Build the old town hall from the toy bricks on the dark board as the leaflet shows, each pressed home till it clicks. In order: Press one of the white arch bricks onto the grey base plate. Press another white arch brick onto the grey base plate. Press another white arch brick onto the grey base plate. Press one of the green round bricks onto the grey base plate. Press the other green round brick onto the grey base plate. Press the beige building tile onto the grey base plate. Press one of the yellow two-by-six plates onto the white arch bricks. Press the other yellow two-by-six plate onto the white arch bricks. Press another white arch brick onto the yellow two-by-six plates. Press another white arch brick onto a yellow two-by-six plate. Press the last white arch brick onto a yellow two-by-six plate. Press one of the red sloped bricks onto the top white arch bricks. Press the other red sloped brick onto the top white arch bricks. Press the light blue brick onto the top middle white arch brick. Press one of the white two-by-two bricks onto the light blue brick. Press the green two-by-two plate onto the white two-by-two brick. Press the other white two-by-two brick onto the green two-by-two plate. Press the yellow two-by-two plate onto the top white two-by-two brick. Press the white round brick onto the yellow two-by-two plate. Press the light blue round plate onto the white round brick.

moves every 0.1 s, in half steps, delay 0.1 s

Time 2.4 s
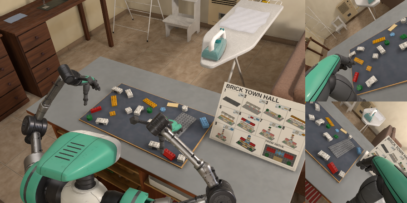C540 R494721456499600500538501592096t515488623i521606624m504606625r487607622l472604602e536728395 L405716531500600500462500407096t515512623i521394624m504394625r487393622l472396602e340730498

hold
R499494498 L499494498
R499482496e499486498 L499480496e498482493
R497468495502500499500e496472493 L497466495502500499500e499468489
R496456493e493458488 L498452493e498458485
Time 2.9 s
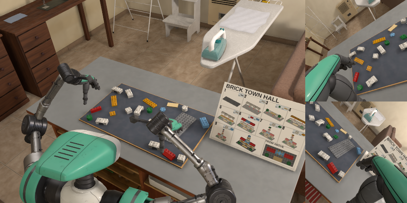C540 R494718456499600500538500592096t515488623i521606624m504606625r487607622l472604602e536727395 L405713531500600500462500407096t515512623i521394624m504394625r487393622l472396602e340729498

R497450495e494456494 L497450495e506456487
R500440500e491450501 L499440498e512448487
R500450500500500500500e492458500 L500450500e512456489
R500460500e494464498 L500460500e505464489
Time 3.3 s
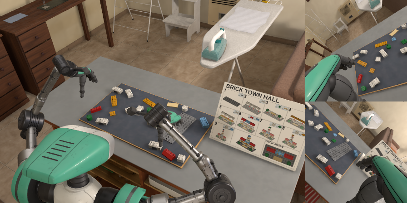C540 R493707455500600501538499592096t515488623i521606624m504606625r487607622l472604602e534717394 L405701529500600501462501407096t515512623i521394624m504394625r487393622l472396602e341719495

R500464500e495468496 L500464500e503466489
R498464499e495468496 L500464500e503466489
R500464500e494466494 L500464500e502464488
R500462500e494464494 L500462500e502462488
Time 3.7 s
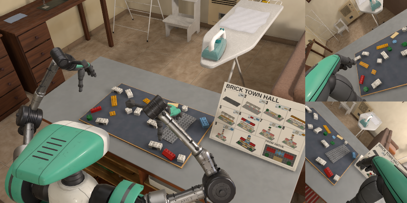C540 R493699455500600501538499592096t515488623i521606624m504606625r487607622l472604602e533709393 L405693529500600501462501407096t515512623i521394624m504394625r487393622l472396602e342711492

R500464500e494466494 L500466500e502466488
R500462500e494464494 L500464500e503464489
R499460502e493462496 L500460500e505460489
R500466500e495468496 L500466500e503466489
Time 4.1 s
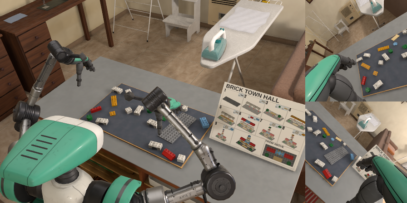C540 R493691455500600501538499592096t515488623i521606624m504606625r487607622l472604602e531702392 L405685529500600501462501407096t515512623i521394624m504394625r487393622l472396602e343703490

R501464502e493466496 L501466502e505466489
R501458502500500500500e493462496 L501460502e508460488
R499458502499500502500e492462498 L501460502e508460488
R499464502e494464494 L499466502499500502500e505464489
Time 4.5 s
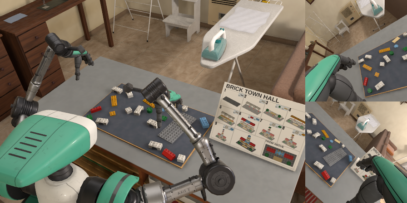C540 R493683455500600501538500592096t515488623i521606624m504606625r487607622l472604602e530694392 L405678530500600501462501407096t515512623i521394624m504394625r487393622l472396602e344695488

R501476502e497472491 L501478502e507476492
R503490503498500499500e497486495 L503492505e509494497
R501498502 Le508502500
hold
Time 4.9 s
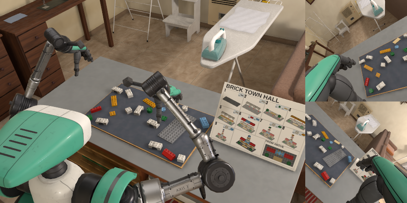C540 R494679456500600500538501593096t515488623i521606624m504606625r487607622l472604602e529688390 L405674530499600500462500408096t515512623i521394624m504394625r487393622l472396602e346690486

hold
L499494498
hold
B502502499
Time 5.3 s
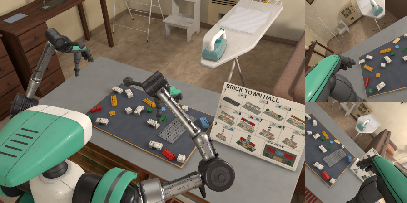C540 R494679456500600499538501592096t515488623i521606624m504606625r487607622l472604602e529689391 L405674531499600501462500407096t515512623i521394624m504394625r487393622l472396602e346691486

B506506498
B513512496
R498500508 L498502508498500499500 B520519493
B526525491
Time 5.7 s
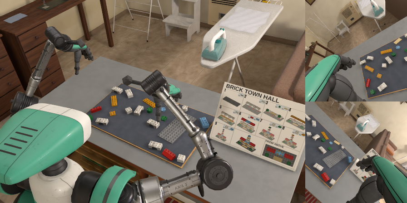C540 R493679459499600500539500592096t515488623i521606624m504606625r487607622l472604602e528689394 L405673534499600501461501408096t515512623i521394624m504394625r487393622l472396602e345691490

B530529489
B534532488
B537534487
B539536486
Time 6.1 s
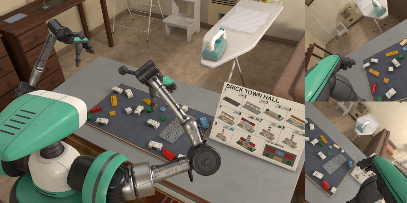C540 R488679474500600500542501591096t515488623i521606624m504606625r487607622l472604602e522689406 L403674552500600500458500409096t515512623i521394624m504394625r487393622l472396602e343690507

B539537486
B538536487
B535533488
B532530489
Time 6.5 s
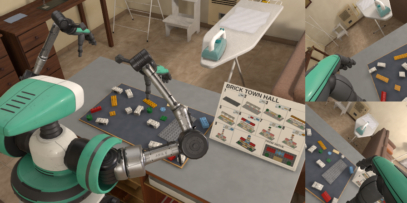C540 R483679494500600499546501589096t515488623i521606624m504606625r487607622l472604602e513689425 L402674576500600500454500411096t515512623i521394624m504394625r487393622l472396602e339690535

B527526490
B522521492
B516515495
B509508497
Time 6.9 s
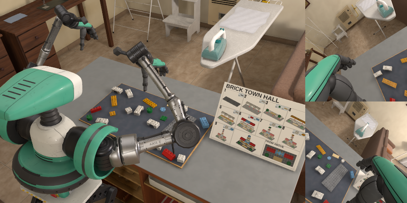C540 R481679503500600499548501588096t515488623i521606624m504606625r487607622l472604602e510689433 L402674587500600500452500412096t515512623i521394624m504394625r487393622l472396602e338690547

hold
hold
L500496492
hold
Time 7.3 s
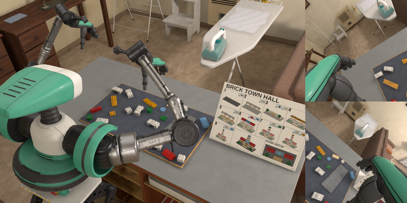C540 R482679504500600500548501588096t515488623i521606624m504606625r487607622l472604602e509689436 L402674588500600500452500412096t515512623i521394624m504394625r487393622l472396602e338690550

hold
hold
hold
hold
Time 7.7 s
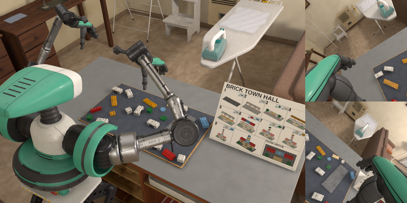C540 R481679504500600499548501588096t515488623i521606624m504606625r487607622l472604602e509689436 L402674588500600500452500412096t515512623i521394624m504394625r487393622l472396602e338691550

hold
hold
hold
Rr500499500
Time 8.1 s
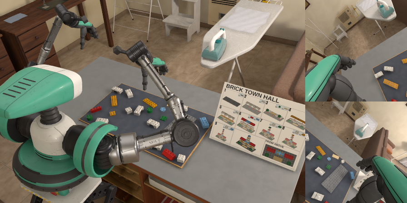C540 R481679504500600500548501588096t515488623i521606624m504606625r487607622l472604602e509689436 L402674588500600500452500412096t515512623i521394624m504394625r487393622l472396602e338690550

Ri501500500m501500500r500482501l500495503
Ri502500500r501452490l503467506
Ri502500500m502500500r502438461l507440489
Rr502457449l507443460
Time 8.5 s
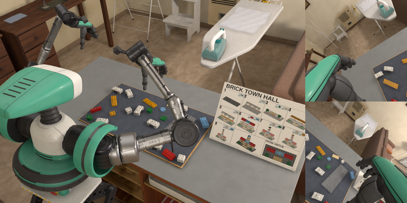C540 R481679504500600500548501588096t515488623i523605624m505606625r488556609l476568607e509689436 L402674588500600500452500412096t515512623i521394624m504394625r487393622l472396602e338690550

Rr501483462l502472455
Rr501498481
Rl500501489
R500500500t500502501i500495501m500498500r500500496l501500496
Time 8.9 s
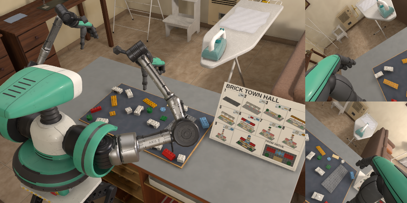C540 R481679504500600500548501588096t515488623i523606624m506606625r490540569l478540563e509689436 L402674588500600500452500412096t515512623i521394624m504394625r487393622l472396602e338690550

R495510509t500507501i500489501m500492500e501500496
R490524520t500511501i501493501m500488500e501494490
R485544535500498500500t500507501i501495500m500489500e500490487
R479560548t500505500i500496500m500495500e502492488
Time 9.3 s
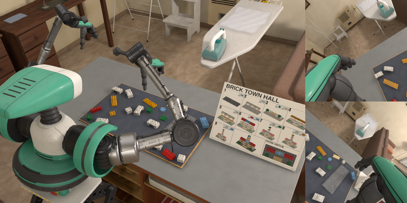C540 R480682507500600499548501588085t515497624i524596626m506597625r490540567l479539560e509688435 L402674588500600500452500412096t515512623i521394624m504394625r487393622l472396602e338691550

R476572558t500503500i500499500m500499500l500500499e500504508
R474578563500498500500t500514501i499495501m500495500r500501498l500500498e498516527
R471580567502496501500t500501500i500500499m500499500r500500499l500500499
R472584565t500509500i500495500m500495500r500500499l501500499
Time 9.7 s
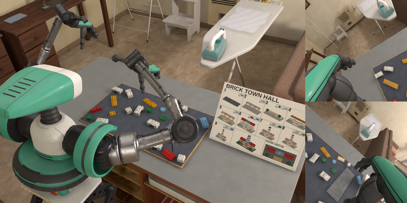C540 R475698519500600499546501589071t515505625i523592626m506591625r490540566l478539559e509688437 L402674588500600500452500412096t515512623i521394624m504394625r487393622l472396602e338690550

R472584565502498501500t500495499i500501499m500501500r500500501l501500501
R472584565
R473584563502498501500l500500501
R473584563502498499500t500498500
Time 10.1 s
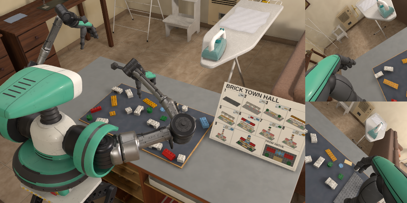C540 R469716533499600499545501589074t515503624i523592625m506591625r490540566l479539560e507695446 L402674588500600500452500412096t515512623i521394624m504394625r487393622l472396602e338690550

R473584563502498499500
R473586563502498501500
R475586561502498501500
R475586561502498501500
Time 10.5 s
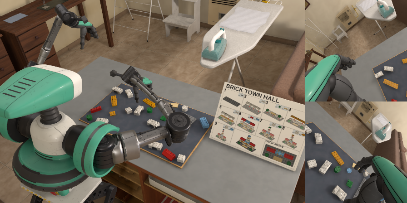C540 R464734546500600499544501590075t515502624i523592625m506592625r490540566l479539560e503702455 L402674588500600500452500412096t515512623i521394624m504394625r487393622l472396602e338690550

R474586559502498501500
R474588559
R476588559502498499500
R476586559
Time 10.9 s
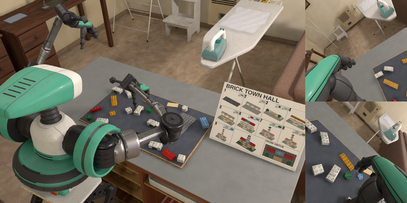C540 R459752558500600499542501591075t515502624i523592625m506592625r490540566l479539560e497710464 L402674588500600500452500412096t515512623i521394624m504394625r487393622l472396602e338690550

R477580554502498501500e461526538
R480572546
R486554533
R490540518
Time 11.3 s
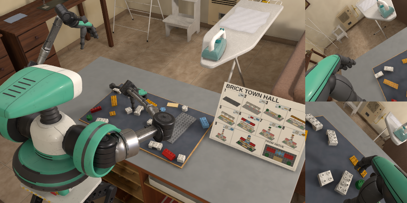C540 R455768569500600499541501591075t515502624i523592625m506592625r490540566l479539560e489716472 L402674588500600500452500412096t515512623i521394624m504394625r487393622l472396602e338690550

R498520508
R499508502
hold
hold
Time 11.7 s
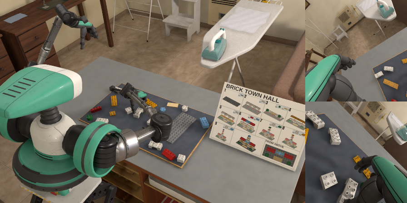C540 R454773571500600500541500591075t515502624i523592625m506592625r490540566l479539560e486719474 L402674588500600500452500412096t515512623i521394624m504394625r487393622l472396602e338690550

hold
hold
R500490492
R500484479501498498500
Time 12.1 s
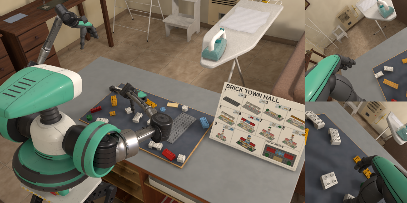C540 R454772570500600500541500591075t515502624i523592625m506592625r490540566l479539560e486719474 L402674588500600500452500412096t515512623i521394624m504394625r487393622l472396602e338690550

R498486464
R498496453
R498506460
R499512475498498499500
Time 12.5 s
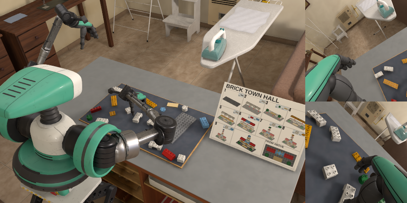C540 R453770563501600501540499592075t515502624i523592625m506592625r490540566l479539560e490719470 L402674588500600500452500412096t515512623i521394624m504394625r487393622l472396602e338690550

R500510487
hold
hold
R498500499
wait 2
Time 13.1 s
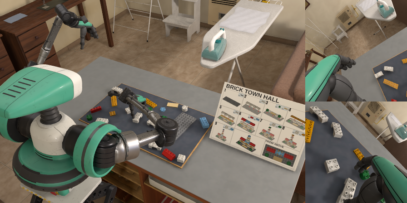C540 R453772560501600500539500592075t515502624i523592625m506592625r490540566l479539560e492720467 L402674588500600500452500412096t515512623i521394624m504394625r487393622l472396602e338690550

R500492492
R501488484501498502500
R500496479
R500508481e510498486
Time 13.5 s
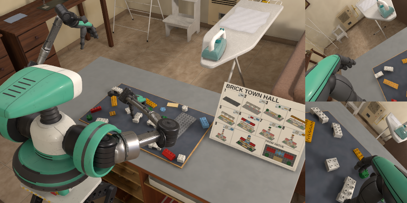C540 R453771558500600500539500592075t515502624i523592625m506592625r490540566l479539560e493720466 L402674588500600500452500412096t515512623i521394624m504394625r487393622l472396602e338690550

R500510487
hold
hold
hold
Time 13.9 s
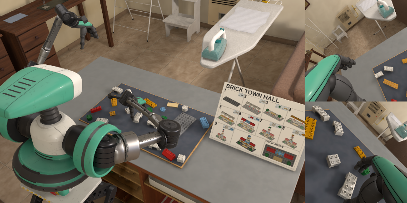C540 R453772556500600500539500592075t515502624i523592625m506592625r490540566l479539560e494719464 L402674588500600500452500412096t515512623i521394624m504394625r487393622l472396602e338690550

R500512500
R502522501
R500528500498500499500
R500522500
R500516500
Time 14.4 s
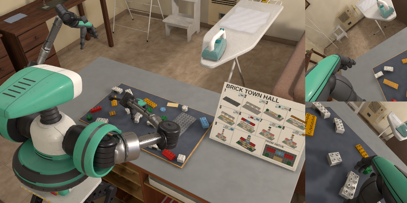C540 R453776556500600500539500592075t515502624i523592625m506592625r490540566l479539560e493721464 L402674588500600500452500412096t515512623i521394624m504394625r487393622l472396602e338690550

R500508500
R498504499
hold
hold
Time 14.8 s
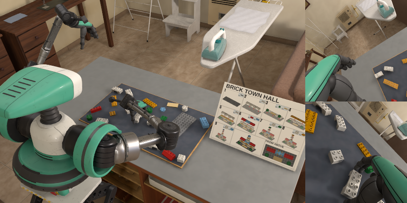C540 R453779556500600499539500592075t515502624i523592625m506592625r490540566l479539560e493722464 L402674588500600500452500412096t515512623i521394624m504394625r487393622l472396602e338690550

Rt500503500i500495500m500497500
Rt500508500i500490500m500492500
Rt500512500i500486500m500488500
Rt500512500i500488500m500488500
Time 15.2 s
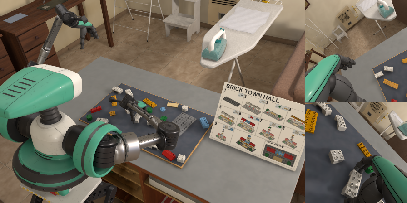C540 R453779556500600499539500592064t515507624i523585625m506586625r490540566l479539560e493722464 L402674588500600500452500412096t515512623i521394624m504394625r487393622l472396602e338690550

Rt500501500i500499500m501500500
Rt500509500i500498500m500499499r500500498l500500499
Rt501518499i499494500m500496499r500500497l501500497
Rt501522498i499490499m500491498
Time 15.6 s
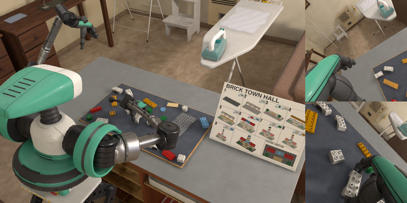C540 R453779556500600500539500592060t515508625i524583625m506584625r490540565l478539559e493722464 L402674588500600500452500412096t515512623i521394624m504394625r487393622l472396602e338690550

R502496499t502520498r500500497l501501497
R507486498t502521498i499487499m500489498r500500497
R515472498l500500498
R537464497500504500500r500500497l500500498
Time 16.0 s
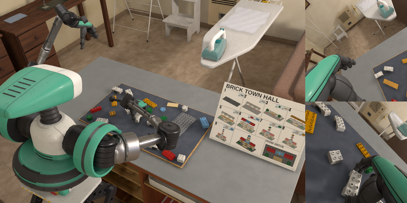C540 R454777556500600500539500592058t515509625i523583625m507583625r490540562l479540556e493722464 L402674588500600500452500412096t515512623i521394624m504394625r487393622l472396602e338690550

R562462494500510500500l500500498
R582464492500512500500e528474469
R593470491500512500500t501522497r500501497l500501498e529472465
R599482490500514500500
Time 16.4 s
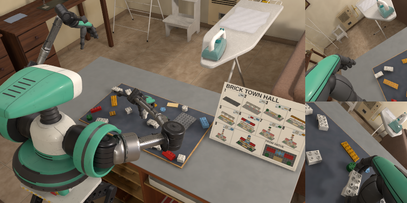C540 R468769555500600500545500589058t515509625i523582625m507583625r490540559l478540553e498718459 L402674588500600500452500412096t515512623i521394624m504394625r487393622l472396602e338690550

R601490491500516500500
R601498491500514500500r500501499l500501499
R601504491500514500500
R602508489501514498500
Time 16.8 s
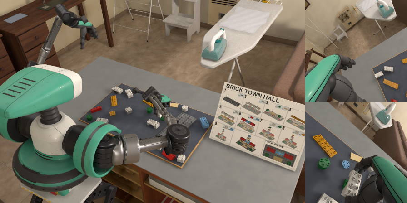C540 R489768553500600500554500584058t515509625i523582625m507583625r490541557l478542552e502715452 L402674588500600500452500412096t515512623i521394624m504394625r487393622l472396602e338690550

R599508490501514498500r500502499e510490480
R588510491500514500500
R573510493500512500500
R552514495
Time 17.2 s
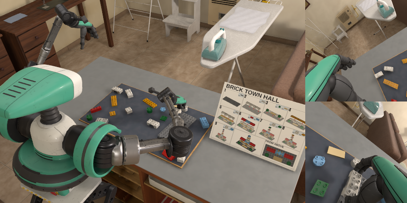C540 R509770551500600500562500578058t515509625i523582625m507583625r490543556l478542551e504713447 L402674588500600500452500412096t515512623i521394624m504394625r487393622l472396602e338691550

R533516495501504498500
R513512498
hold
R500500500
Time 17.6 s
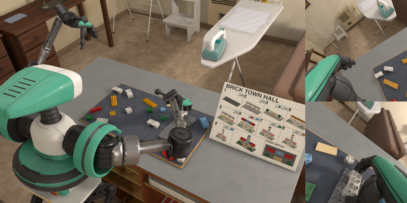C540 R515773550500600500564500577058t515509625i523582625m507583625r490543556l478542551e504714447 L402674588500600500452500412096t515512623i521394624m504394625r487393622l472396602e338690550

hold
R501500498
R501508496503502505500
R502514494504506507500
R502514494
